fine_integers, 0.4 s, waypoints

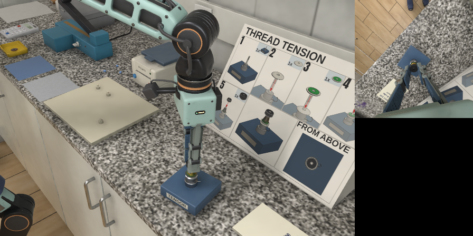R 665 -213 106, 0 1 -100, -5 100 1, 23. Base. Camera 550 -779 621, 12 81 -58, 99 -15 0
66499,-21270,10631,822,-31378,-111,2306,0,0,0

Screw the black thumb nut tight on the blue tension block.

66497,-21268,10630,738,-31383,-112,1522,-1,0,0
